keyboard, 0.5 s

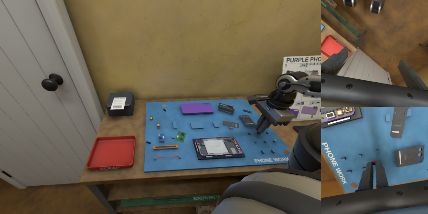R 403 417 371, 0 100 0, -6 0 100, 8. L -272 173 42, 0 100 0, -82 0 -57, 110. Base. Head -35 39. Camera 478, 0 64 77, 100 0 0

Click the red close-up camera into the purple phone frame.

R> a102 f3 s23 x3
